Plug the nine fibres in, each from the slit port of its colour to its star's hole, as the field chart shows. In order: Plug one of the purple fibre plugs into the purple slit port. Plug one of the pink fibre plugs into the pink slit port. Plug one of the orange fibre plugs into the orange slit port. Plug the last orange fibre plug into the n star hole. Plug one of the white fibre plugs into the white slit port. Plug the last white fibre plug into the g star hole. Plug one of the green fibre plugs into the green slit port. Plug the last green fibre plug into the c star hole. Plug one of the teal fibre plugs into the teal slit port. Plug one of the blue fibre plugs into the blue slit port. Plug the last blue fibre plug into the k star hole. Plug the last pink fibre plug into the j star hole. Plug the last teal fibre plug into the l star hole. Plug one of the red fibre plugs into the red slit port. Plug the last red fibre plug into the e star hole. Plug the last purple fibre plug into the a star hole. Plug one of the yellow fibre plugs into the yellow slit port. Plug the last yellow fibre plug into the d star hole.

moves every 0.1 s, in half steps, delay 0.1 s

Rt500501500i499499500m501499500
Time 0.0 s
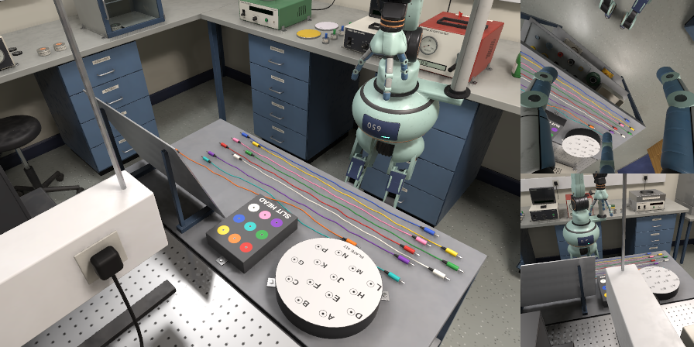C538 R581621503499600499582500443142t500418647i571541647m429541647e614533579

Ri496498501m504498501
Rt500520506i482490506m518490506
Rt500526507i482490505m518490505
Rt500526506i482490504m518490504
Rt500525503i482490502m518490502
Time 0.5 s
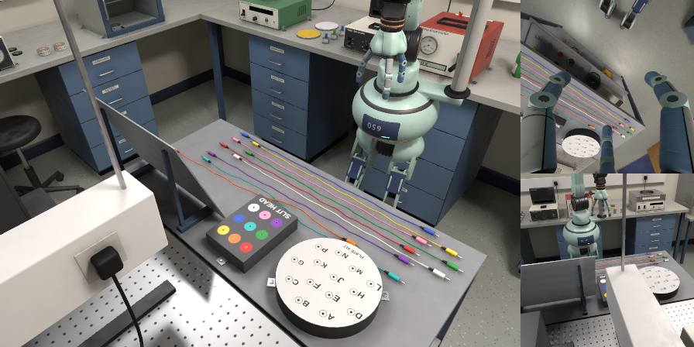C538 R581621503499600500582500443104t500442653i553531652m447531652e614533579

Rt500518501i482490501m518490501
Rt500514500i482489500m518490500
Rt500508498i482490498m518490498
Rt500508497i483490497m517490497
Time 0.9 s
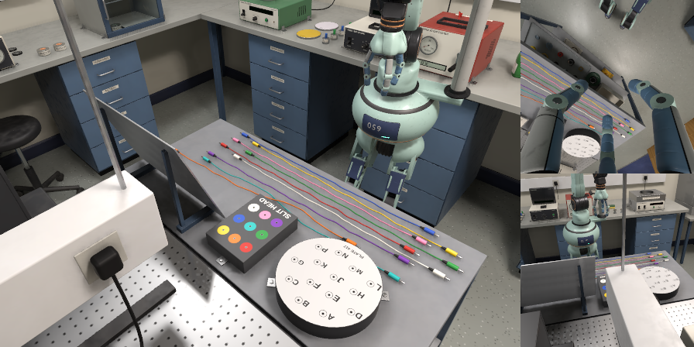C538 R581621503499600500582500443059t500462654i532519652m468519652e614533579

Rt500509496i485491496m515491496
Rt500510496i488493496m512493496
Rt500510495i492495496m508495496
hold
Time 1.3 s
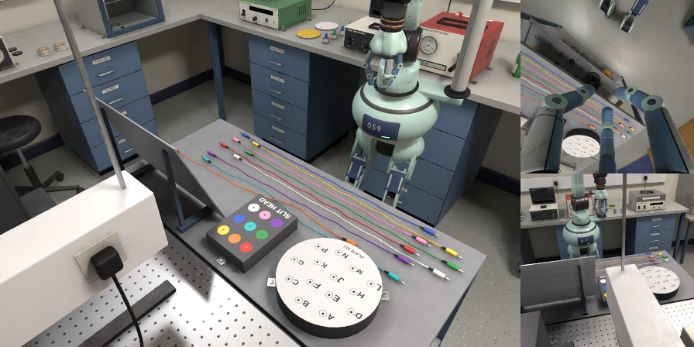C538 R581621503499600500582500443027t500474649i516510648m484510648e614533579

B502502499
B508506497
B516512494
B525518490
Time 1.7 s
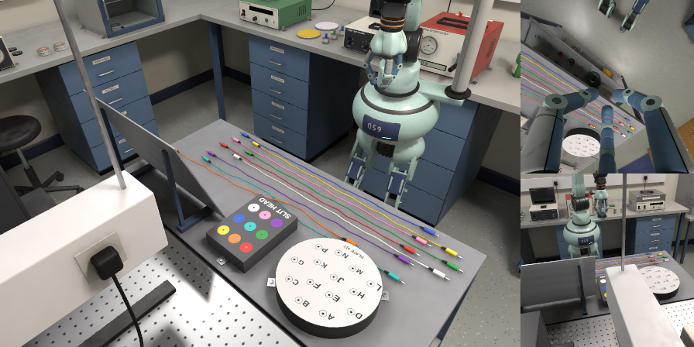C538 R580621500499600499581500442022t500477647i515508646m485509646e615533575

B533523487
B539527484
B543530483
B547533481
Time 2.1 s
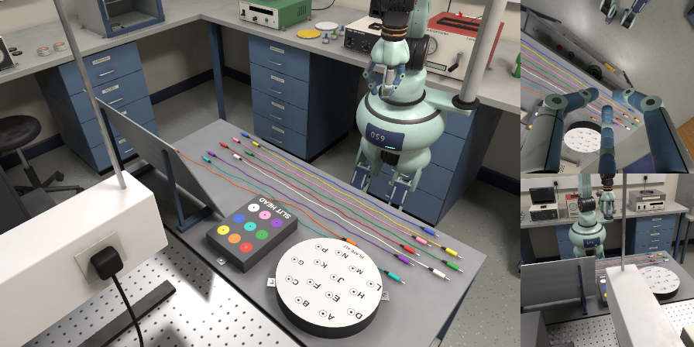C538 R576621482499600499579500438022t500477647i515508646m485509646e614533555

B549534481
B550535480
B548534481
B546533481
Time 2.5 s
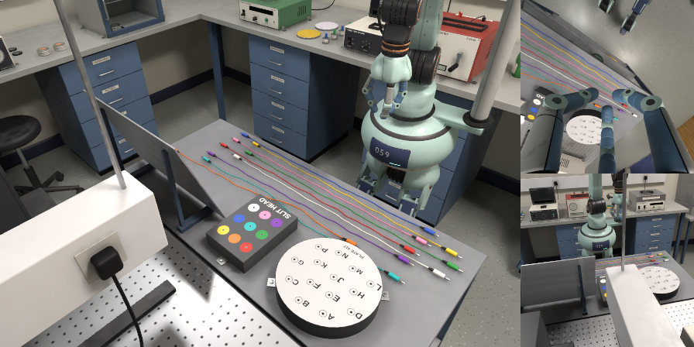C538 R570621458500600500575500434022t500477647i515508646m485509646e613533530

B542530483
B536526486
B531522488
B524517490
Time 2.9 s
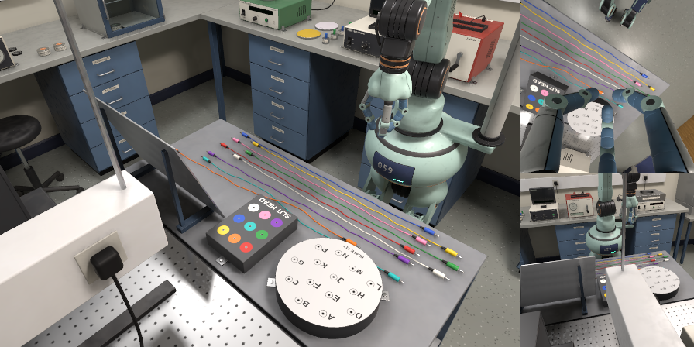C538 R565621440499600500572500430022t500477647i515508646m485509646e610533510

B516511493
B508506497
hold
hold
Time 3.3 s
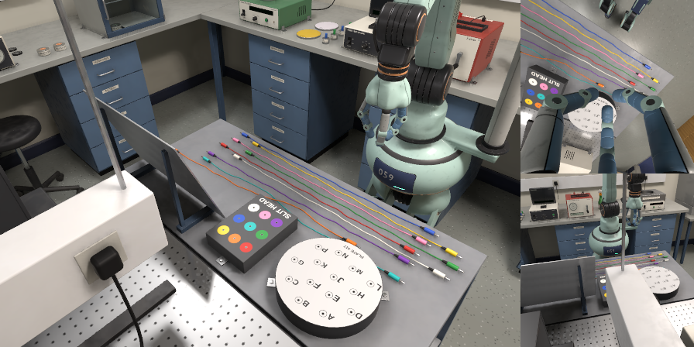C538 R563621435499600500571500430022t500477647i515508646m485509646e609533504

hold
hold
hold
hold
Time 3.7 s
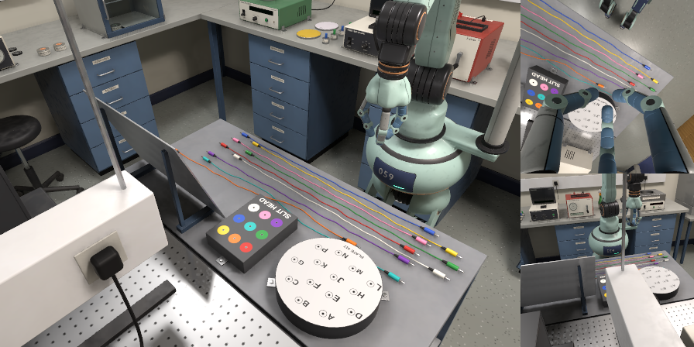C538 R563621435499600500571500430022t500477647i515508646m485509646e609533505

hold
R500502500
R501516502e500514500
R501534502e500534500
R502546503e500548500
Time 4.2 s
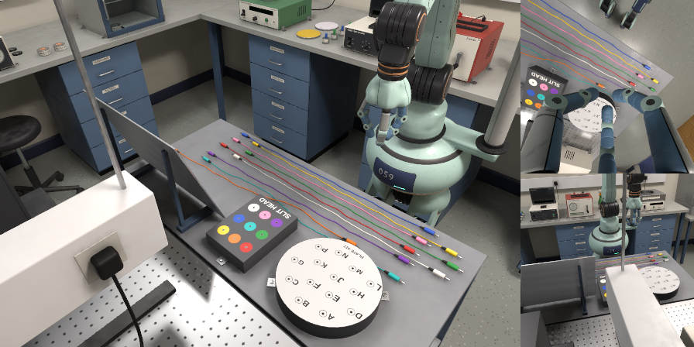C538 R563624435500600500571500430022t500477647i515508646m485509646e609536504

R501544502500500500500e500548500
R499542498e500546500
R496532495500500500500e502544503
R499516498e504530505
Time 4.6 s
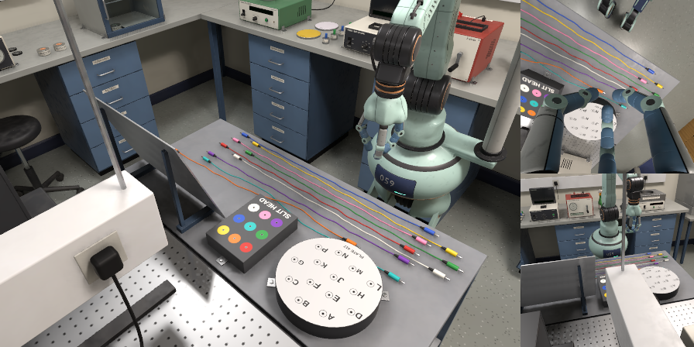C538 R563633435500600500571500430022t500477647i515508646m485509646e609546504

R500502500
R499500498
R499502498500500500500
R500502500
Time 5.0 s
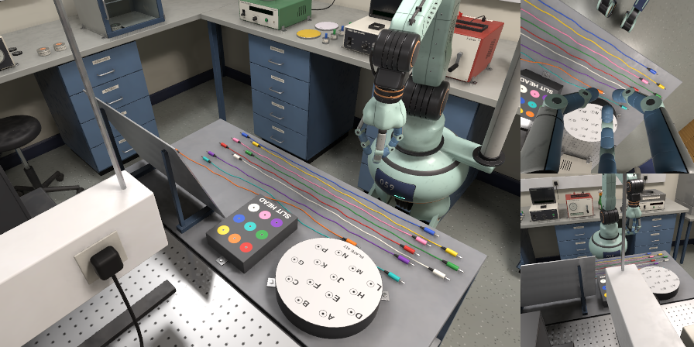C538 R563634435500600500571500430022t500477647i515508646m485509646e609548505

hold
R487506509501500502500
R468514523
R445522540506498508500
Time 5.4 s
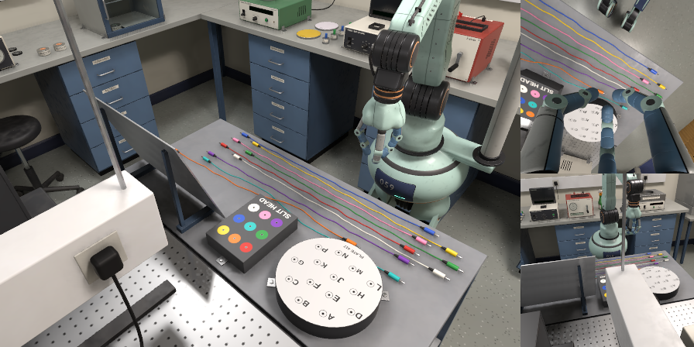C538 R561635437499600500571501430022t500477647i515508646m485509646e609548504

R425528554511494515500
R412532563515492521500
R404536569519492526500
R403538570520492528500
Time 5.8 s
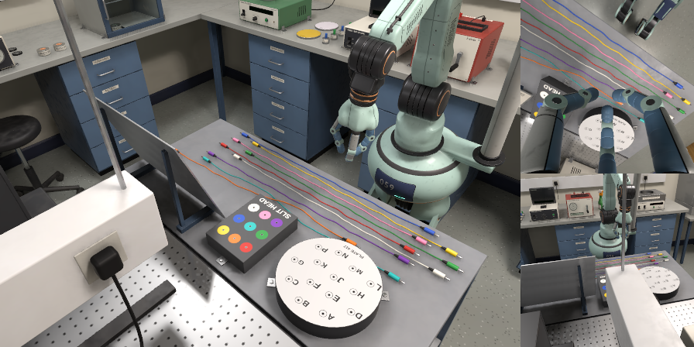C538 R544641449488599508573514433022t500477647i515508646m485509646e607548502

R399538573521492529500
R401538571522492531500
R403538570522490531500
R401538571521490532500
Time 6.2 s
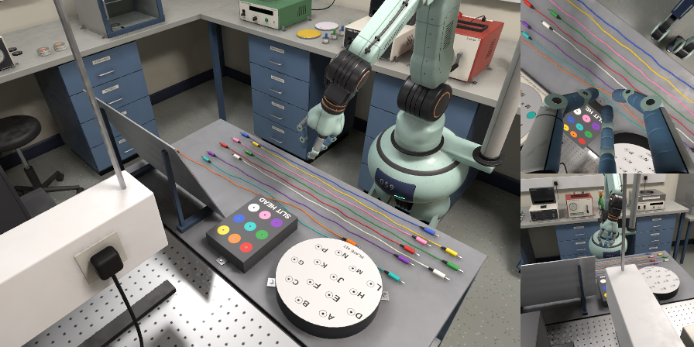C538 R522649465468592521571539442022t500477647i515508646m485509646e601550497

R403538570521490532500
R404538572522490531500
R401540571523490532500
R403540570521490532500
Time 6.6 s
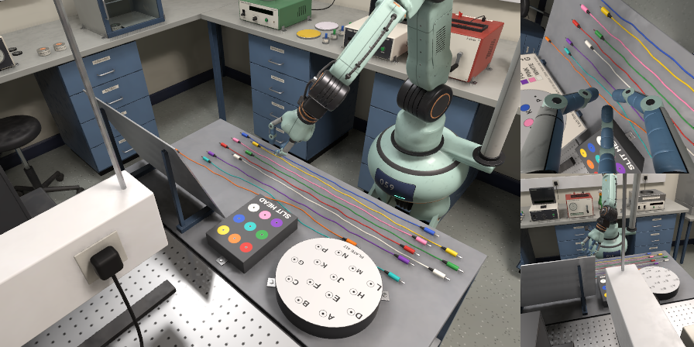C538 R500657481447579532564561454022t500477647i515508646m485509646e590554492

R403540570519490530500
R401542571520492528500
R405544564519492526500
R420546553515492524500
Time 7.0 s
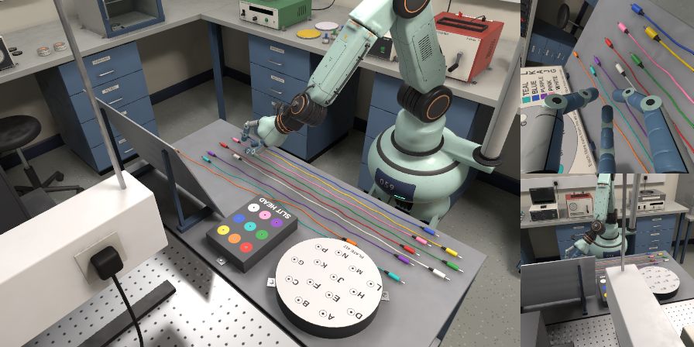C538 R479666496432562539553579468022t500477647i515508646m485509646e573562489

R433548544511494519500
R451540528507496513500
R466534517
R481522508501498504500
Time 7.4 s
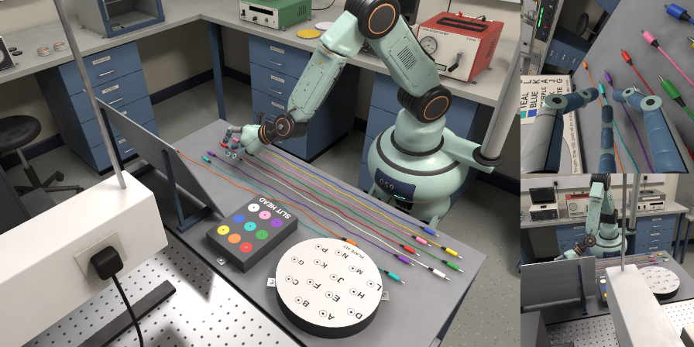C538 R466675505424551540545586476022t500477647i515508646m485509646e560571489

R492510503
hold
hold
R484502509
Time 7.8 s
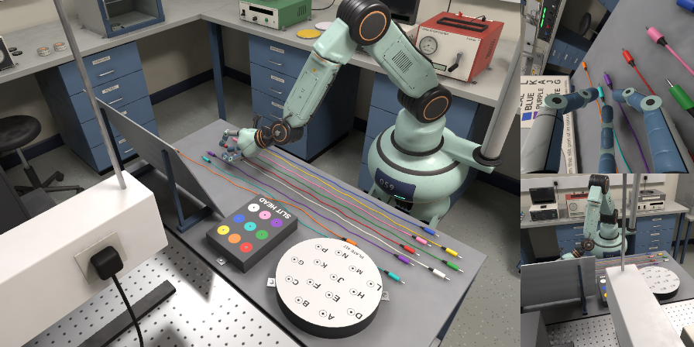C538 R464677506423550540544587476022t500477647i515508646m485509646e558573488

R467506519500498500500
R454510526
R453510527500498500500
R460512524
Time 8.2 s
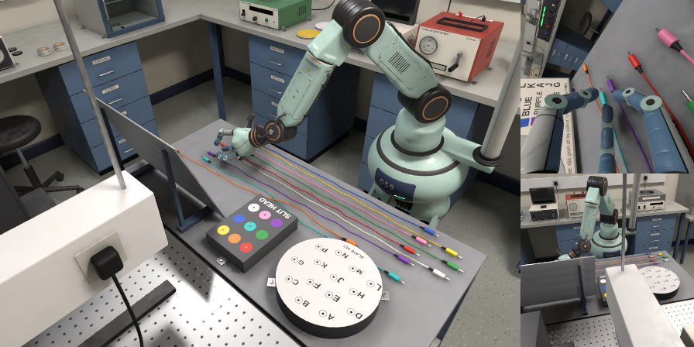C538 R456678510423550539545586477022t500477647i515508646m485509646e554576491

R471514518
R483516510
R491516504
R500512503
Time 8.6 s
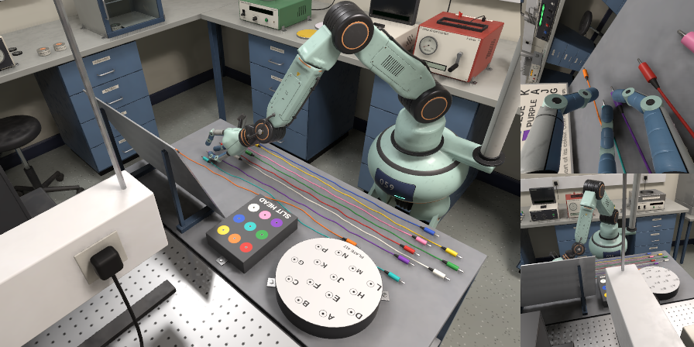C538 R451681513423550539545587477022t500477647i515508646m485509646e550580492

R502504503
R504500505
R505500506
R507500507
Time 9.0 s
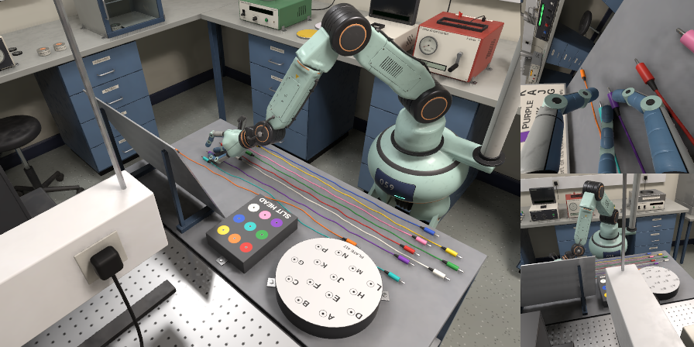C538 R451682514423550539544587477022t500477647i515508646m485508646e550580493

R506502505
R502506503
R501510502
R501512502m500501501
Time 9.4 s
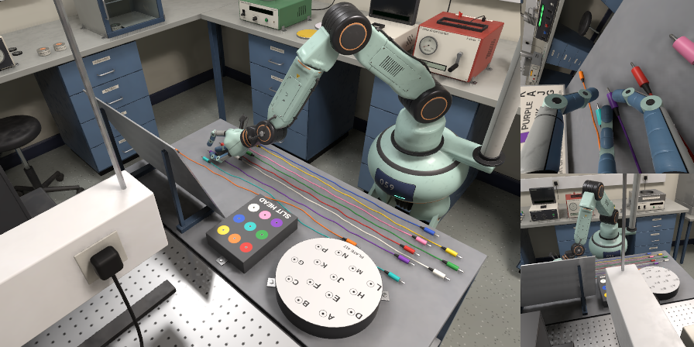C538 R452683515423550539544587477022t500477647i515508646m485508646e549580493

R500510500m500501500
R500508500i501502501m500502501
Ri501504501m500505501
Ri501507502m500507501
